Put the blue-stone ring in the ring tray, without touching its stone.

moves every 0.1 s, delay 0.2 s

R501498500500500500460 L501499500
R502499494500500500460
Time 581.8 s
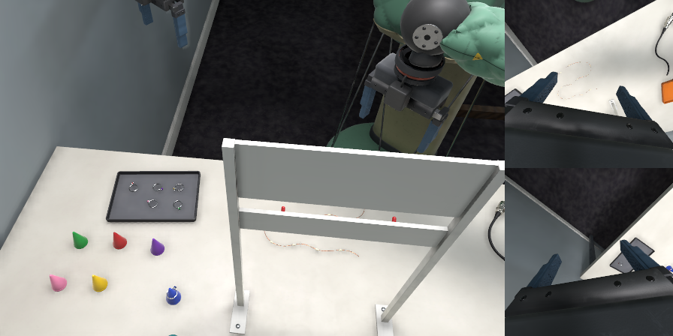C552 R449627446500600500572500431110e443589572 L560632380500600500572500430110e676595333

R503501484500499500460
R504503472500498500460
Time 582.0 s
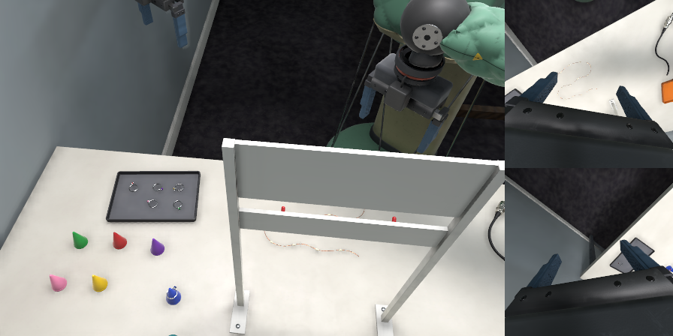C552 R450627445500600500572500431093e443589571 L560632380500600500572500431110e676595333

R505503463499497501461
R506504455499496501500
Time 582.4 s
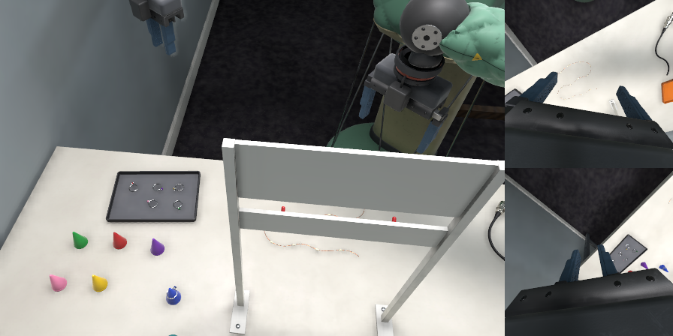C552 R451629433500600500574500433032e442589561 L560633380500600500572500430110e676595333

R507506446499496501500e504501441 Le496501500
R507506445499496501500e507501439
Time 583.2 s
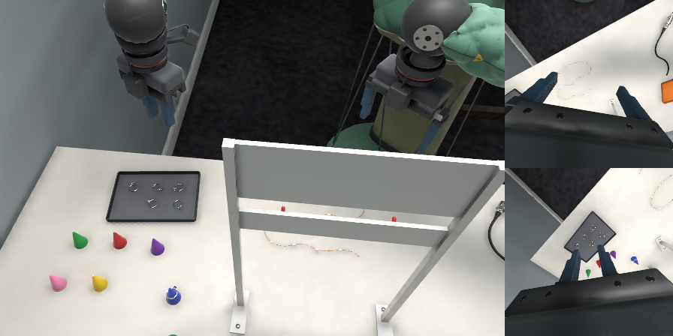C552 R455635386499600499582500442032e447590516 L561633380500600500572500431110e676595333

R506506444498496501500
R505507446499496501500
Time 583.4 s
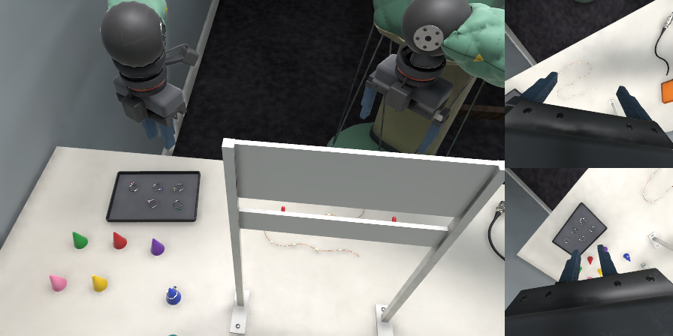C552 R457637374500600499583500445032e451591505 L561633380500600500572500431110e676595333

R505508446499495501500
R505512448498496501500
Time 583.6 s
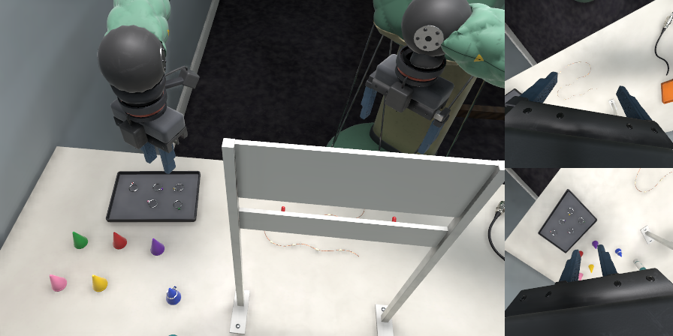C552 R458639358499600498585499448032e459592487 L561633380500600500572500431110e676595333

R505517449498496501500
R503525454499496502500
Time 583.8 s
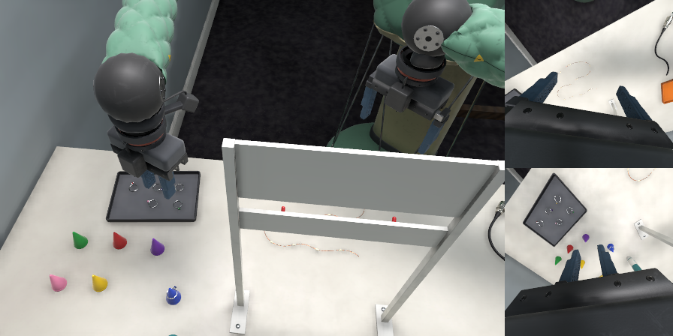C552 R459641350499600498587499450032e462592481 L561633380500600500572500431110e676595333

R503531458499496502500
R503534466498496501500
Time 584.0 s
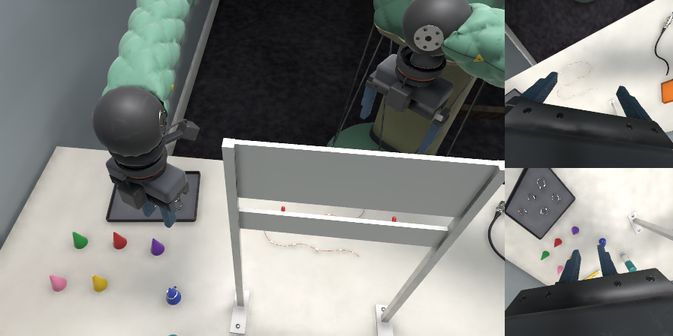C552 R460645338499600497588499453032e470593470 L561633380500600500572500431110e676595333

R503534476498497501500
R501531485499497501500
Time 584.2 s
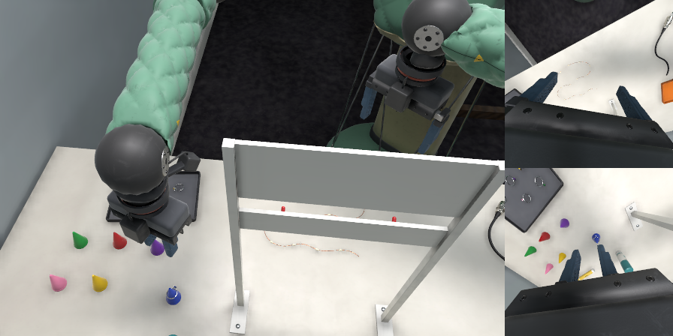C552 R461653329498600497589500455032e478596460 L561633380500600500572500431110e676595333

R500524491
R500516496499499501500
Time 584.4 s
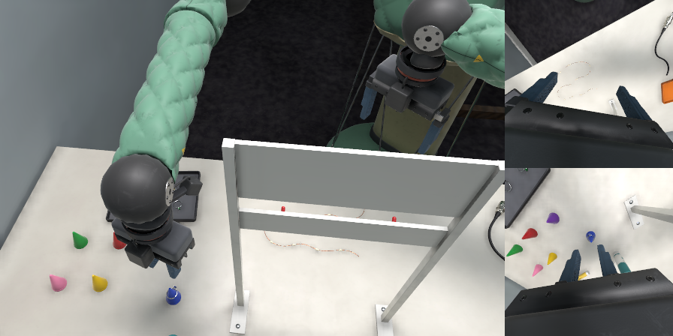C552 R461660324498600496590500457032e484600454 L561633380500600500572500431110e676595333

R500509499
R500502501
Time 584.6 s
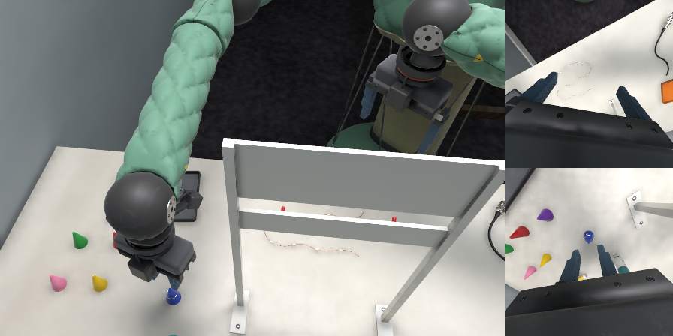C552 R462666322498600496591500459032e489604450 L561633380500600500572500431110e676595333

R501500502
R501499502
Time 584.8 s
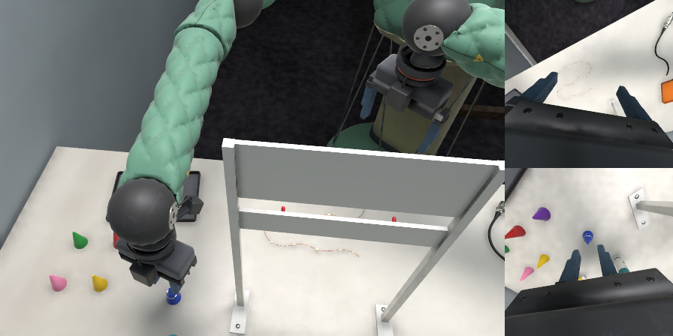C552 R461667322498600495591500459032e489605449 L561633380500600500572500431110e676595333

hold
hold
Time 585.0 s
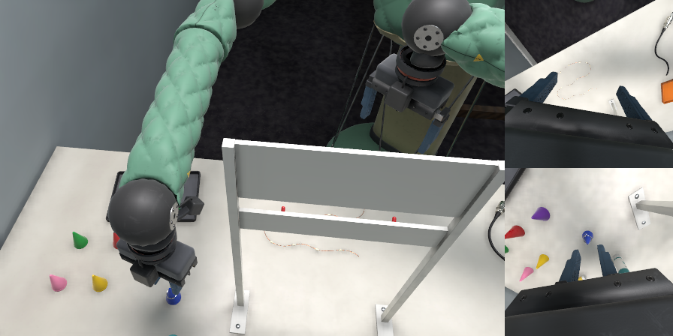C552 R461667322498600495591500459032e489605449 L561633380500600500572500431110e676595333

R501499502500499500500
R500505503
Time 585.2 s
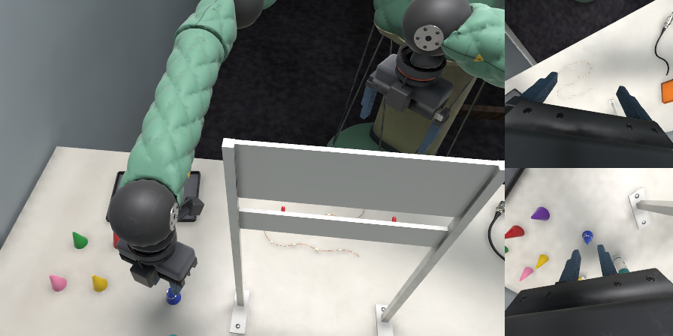C552 R461667321498600495591500459032e490605449 L561633380500600500572500431110e676595333

R500513504
R500519504
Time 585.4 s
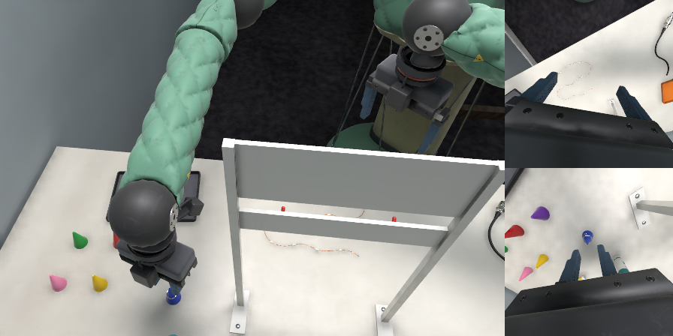C552 R461668321498600495592500460032e490605449 L561633380500600500572500431110e676595333

R501520504
R501517503
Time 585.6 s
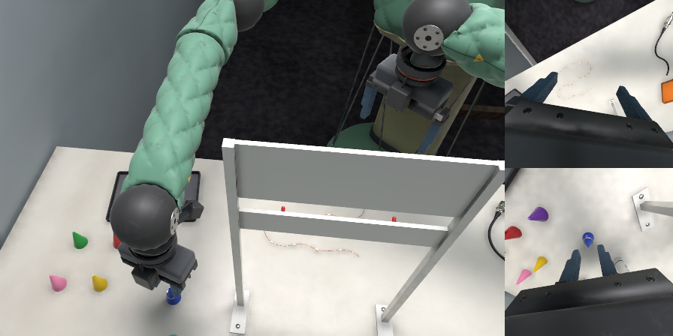C552 R461671322498600495592500460032e490606449 L561633380500600500572500431110e676595333

R500513503499500500500
R501509503
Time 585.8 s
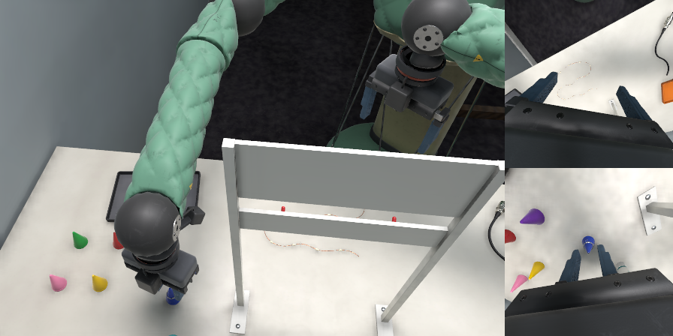C552 R461677322498600495592500460032e490610449 L561633380500600500572500431110e676595333

R500505503
R501501502
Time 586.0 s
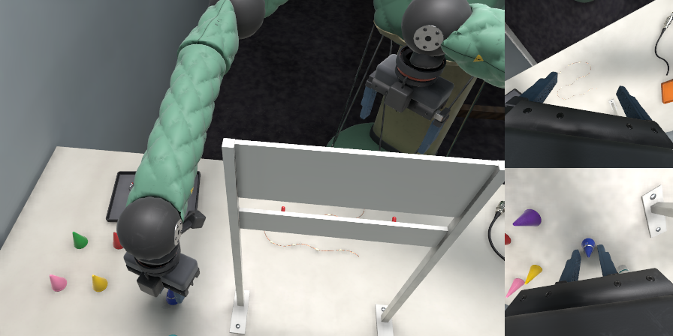C552 R461680322498600495592500460032e490611449 L561633380500600500572500431110e676595333

hold
hold
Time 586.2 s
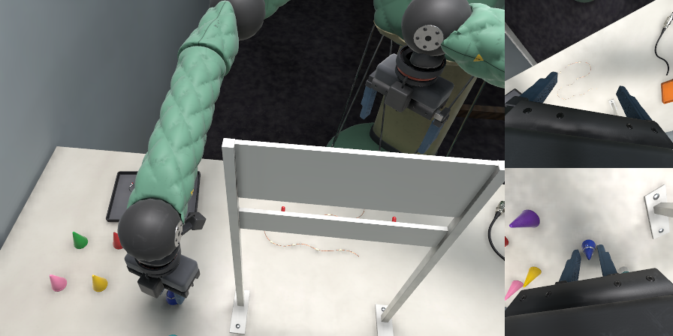C552 R461681322498600495592500460032e491612449 L561633380500600500572500431110e676595333

hold
R501498503500500500483
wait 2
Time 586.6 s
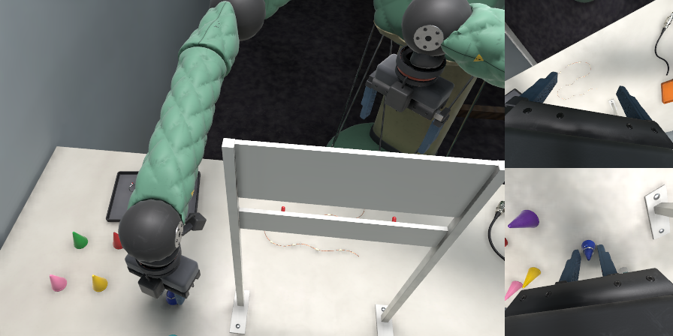C552 R461681322498600495592500460032e491612449 L561633380500600500572500431110e676595333

hold
R500498502500500500494
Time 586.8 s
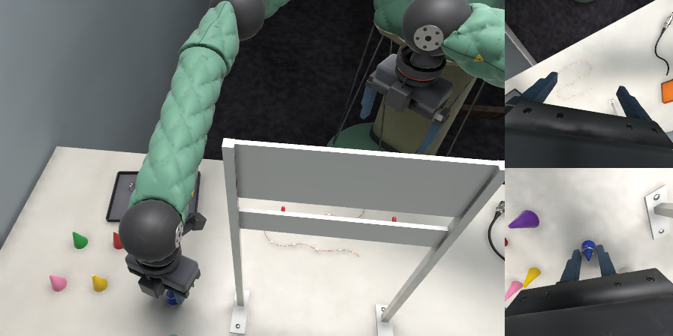C552 R461681322498600495592500460020e491612449 L561633380500600500572500431110e676595333

hold
R501498503501500504500
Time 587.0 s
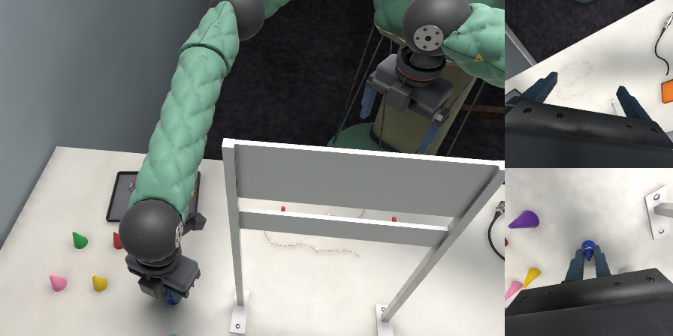C552 R461681322498600495592500460019e491612449 L561633380500600500572500431110e676595333

R501498503504500510500
hold
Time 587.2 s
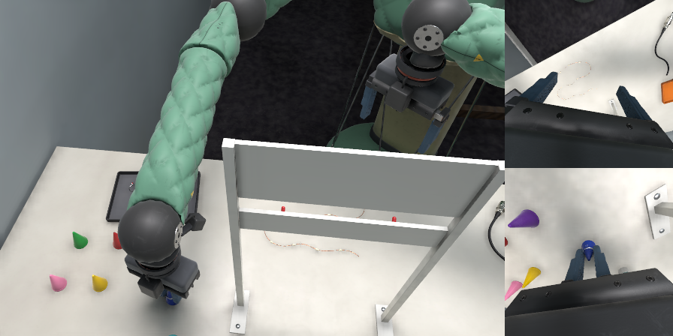C552 R461681322498600495592500460019e491612449 L561633380500600500572500431110e676595333

R502499502499500496500
R499499503494501487500
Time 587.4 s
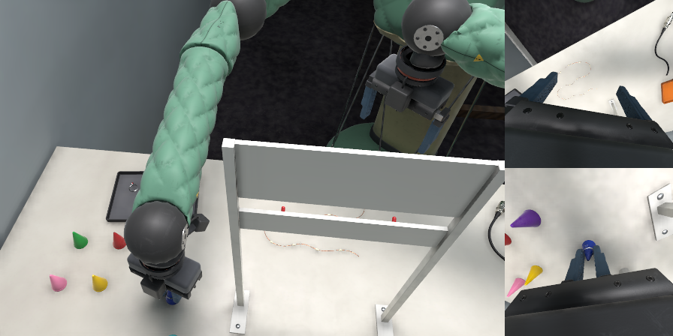C552 R461681322491600498591507460019e492611448 L561633380500600500572500431110e676595333

R499499504492500483500
R500498503494500488500 L499498502
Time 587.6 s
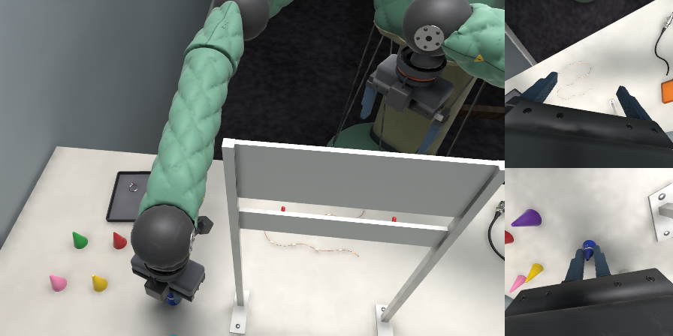C552 R461681322495600497591503460019e491612449 L561633380500600500572500430110e675595333

R502496502499500499500
R503494502503500507500
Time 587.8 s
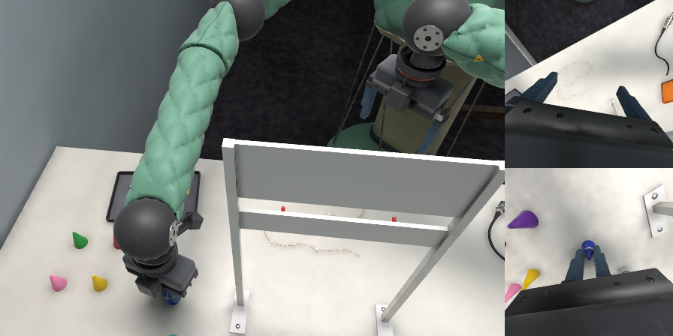C552 R461680322507599491591490460019e489613451 L561633380500600500572500431110e676595333

R502490502504500509500 L502499501
R500488503503500506500
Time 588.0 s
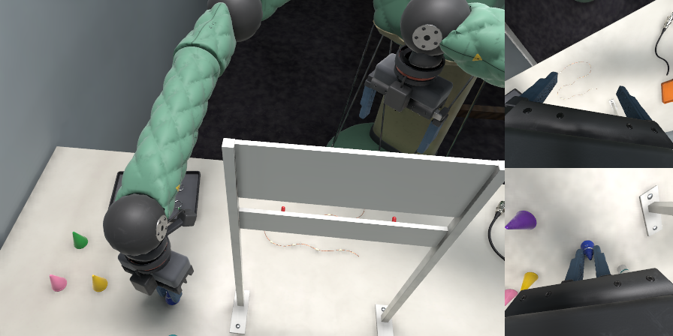C552 R461680322507599491591490460019e489613450 L560632380500600500572500431110e676595333

R500490503
R500494503
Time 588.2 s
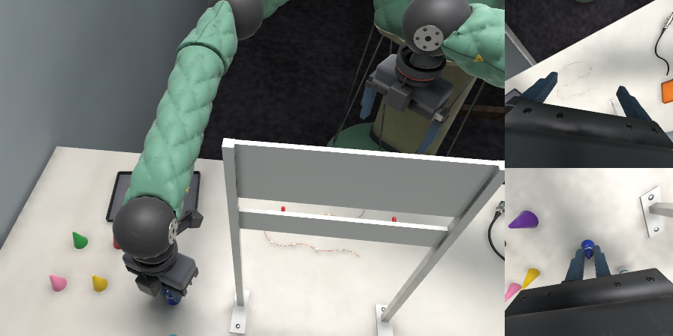C552 R461678322499600495591499459019e490610449 L561633380500600500572500431110e676595333

L499498502
hold
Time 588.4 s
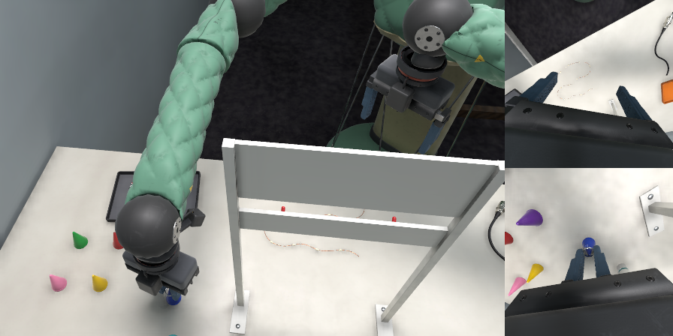C552 R461677322498600495591500459019e490610449 L561633380500600500572500430110e676595333

hold
hold
